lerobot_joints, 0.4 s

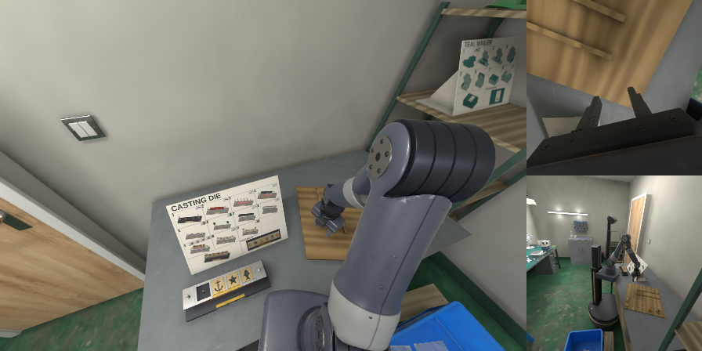R joints 1 31 113 -4 34 47, 407 -16 108, 4 -4 -100, -71 -71 -1, 50. Torso joints 537. Base. Head 9 45. Camera 21 166 765, 70 11 -71, 16 -99 0
{"j1.pos": 1.4, "j2.pos": 30.9, "j3.pos": 112.6, "j4.pos": -3.5, "j5.pos": 34.0, "j6.pos": 46.6, "grip.pos": 45, "t1.pos": 536.6, "forward.pos": 0.0, "left.pos": 0.0, "turn_left.pos": 0.0, "pan.pos": 8.9, "tilt.pos": 45.0}

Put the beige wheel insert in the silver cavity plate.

{"j1.pos": 13.2, "j2.pos": 41.1, "j3.pos": 93.9, "j4.pos": -3.3, "j5.pos": 40.7, "j6.pos": 28.3, "grip.pos": 45, "t1.pos": 536.5, "forward.pos": -0.2, "left.pos": 0.0, "turn_left.pos": 0.0, "pan.pos": 9.0, "tilt.pos": 45.0}
